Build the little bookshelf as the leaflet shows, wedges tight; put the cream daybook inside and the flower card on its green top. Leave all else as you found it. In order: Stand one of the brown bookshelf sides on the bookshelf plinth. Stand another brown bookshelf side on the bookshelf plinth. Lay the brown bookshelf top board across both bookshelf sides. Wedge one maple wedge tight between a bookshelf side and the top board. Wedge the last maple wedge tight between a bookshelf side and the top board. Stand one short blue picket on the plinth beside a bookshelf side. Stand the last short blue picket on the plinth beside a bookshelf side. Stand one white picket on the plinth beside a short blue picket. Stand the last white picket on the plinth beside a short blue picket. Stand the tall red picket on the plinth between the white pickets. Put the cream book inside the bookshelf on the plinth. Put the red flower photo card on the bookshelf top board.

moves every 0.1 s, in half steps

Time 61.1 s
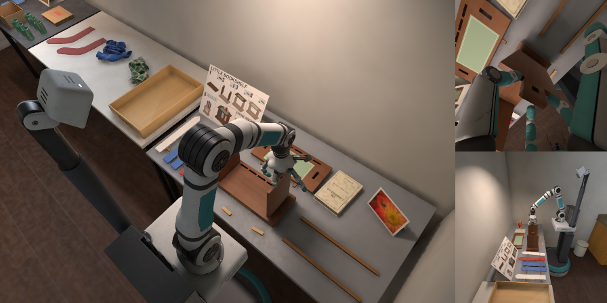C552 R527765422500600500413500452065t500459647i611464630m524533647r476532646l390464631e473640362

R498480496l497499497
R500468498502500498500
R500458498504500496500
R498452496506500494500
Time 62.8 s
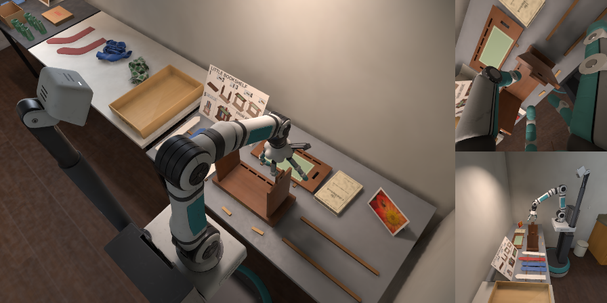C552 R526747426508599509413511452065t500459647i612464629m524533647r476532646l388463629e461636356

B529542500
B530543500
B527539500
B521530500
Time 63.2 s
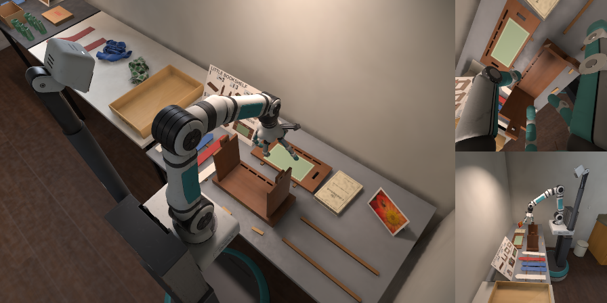C552 R521748450508599508413511452065t500459647i612464629m524533647r476532646l388463629e456636377

B513518500
hold
hold
hold
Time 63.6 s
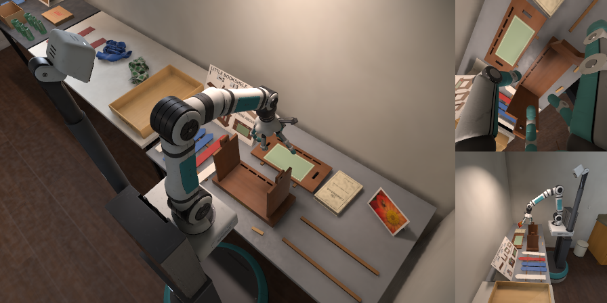C552 R520748454508599508413511452065t500459647i612464629m524533647r476533646l388463629e455636382

hold
hold
hold
hold
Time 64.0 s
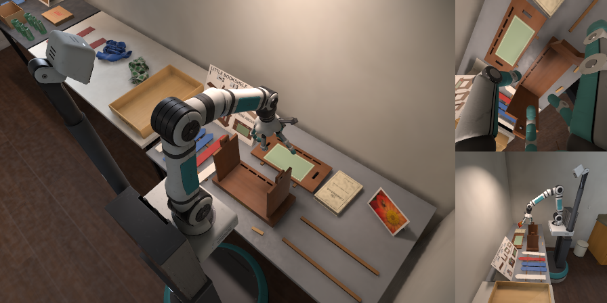C552 R520748455508599508413511452065t500459647i612464629m524533647r476533646l388463629e455636383

hold
R500494496t500503500m498497500r501498500
R500488498t500505500m497495500r503496500
R500478498t500505500m497495500
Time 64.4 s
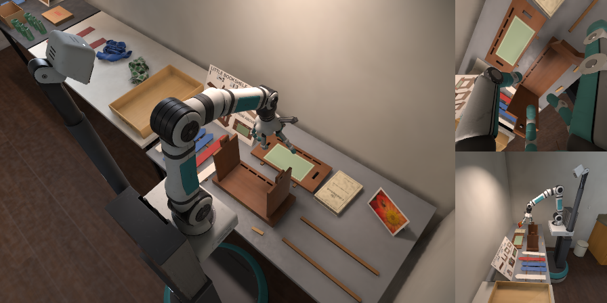C552 R520746455508599508413511452059t500463647i612464629m522530647r478530646l388463629e455636382

R500470498502502500500t500505500m497495500r503496500
R502468500504510500500t500504500m497496500r503496500
R502474502506518498500t500503499m498497499r501498500l500500501
R504484506510526498500t500507497i496501503m496494497r504495498l502501502
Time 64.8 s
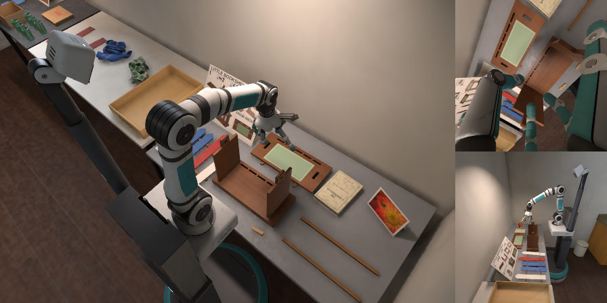C552 R520740456510599511409513461049t500468646i612464629m519526647r480527646l387463629e453636380

R506494510514534498500t500501500i501500500m499500500r500501500l500500501
R508510512518546498500r500500501
R508528514522554498500r499501501
R510538514526558501500
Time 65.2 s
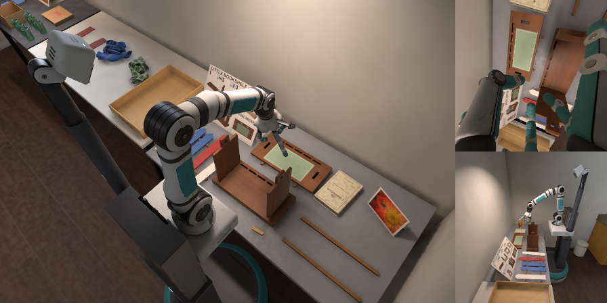C552 R522744459517596521402517499047t500468646i613464629m518526647r481526647l387463629e452636379

R510544514528560503500
R512548514528560507500
R512550512526560509500
R514554510526560509500
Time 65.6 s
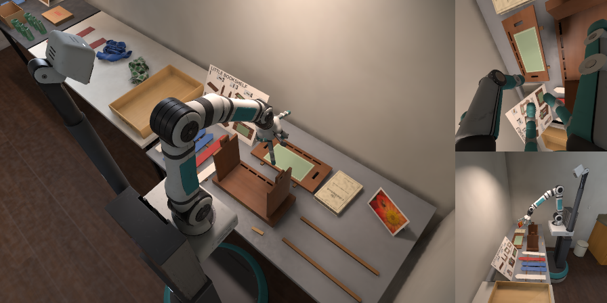C552 R525755463524592530412508546048t500468647i613464629m518526647r481526647l388463629e455636382

R514556510526560511500
R514560510526560513500
R514562510526560515500
R514562508524560516500
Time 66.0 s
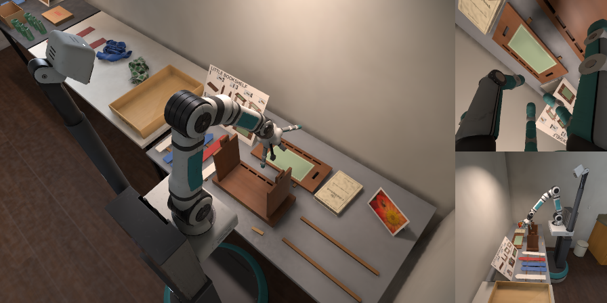C552 R528769466530589535442488580048t500468647i613464629m518526647r481526647l388463629e462638391

R514564508522560520500
R516566508522558520500
R516566506522558520500
R514564508520558522500
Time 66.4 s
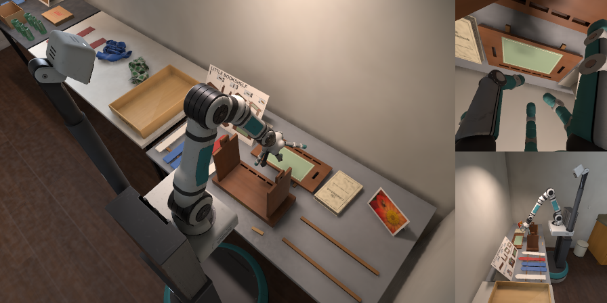C552 R532784468532588535486468594048t500468647i613464629m518526647r481526647l388463629e472644402

R514562508518556522500
R514562506516554522500
R516564506516556524500
R514568506516554524500
